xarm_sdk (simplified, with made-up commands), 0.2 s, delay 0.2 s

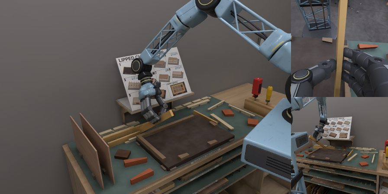R 654 44 1054, -59 25 -77, 28 95 9, 6, tips 0 -17 175, 30 13 178, 0 12 178, -30 12 178. Base. Camera -25 807 1610, 64 -65 -40, -72 -69 -5
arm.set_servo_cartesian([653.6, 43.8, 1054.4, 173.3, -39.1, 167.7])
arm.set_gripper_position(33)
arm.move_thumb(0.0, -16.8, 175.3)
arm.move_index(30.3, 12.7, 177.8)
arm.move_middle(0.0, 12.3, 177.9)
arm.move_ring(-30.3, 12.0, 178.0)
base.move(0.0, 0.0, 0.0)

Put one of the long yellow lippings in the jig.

arm.set_servo_cartesian([645.4, 36.7, 1079.4, 170.5, -35.1, 159.8])
arm.set_gripper_position(0)
arm.move_thumb(0.0, 5.6, 164.0)
arm.move_index(30.3, 0.5, 172.8)
arm.move_middle(0.0, -0.5, 172.2)
arm.move_ring(-30.3, -1.5, 172.2)
base.move(0.1, 0.0, 0.0)
